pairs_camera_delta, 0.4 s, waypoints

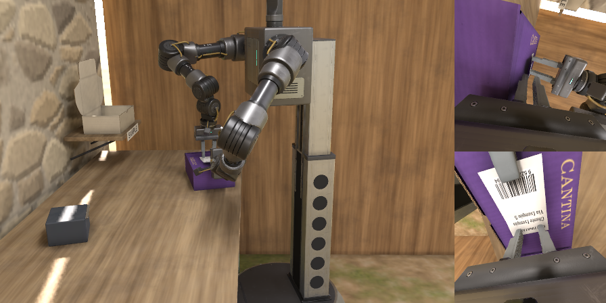R -77 11 1837, -2 91 41, -98 7 -20, 32. L -55 34 1740, -21 -10 97, -6 -99 -11, 12. Base. Camera 617, -2 -96 -28

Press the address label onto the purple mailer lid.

R: position x=+0 y=+4 z=+1 rotation rx=+0.2 ry=+0.1 rz=-0.5 grip=+1 | L: position x=+4 y=+6 z=-21 rotation rx=+0.0 ry=+0.0 rz=-0.1 grip=+1 | base forward=+0 left=+0 turn_left=+0.0
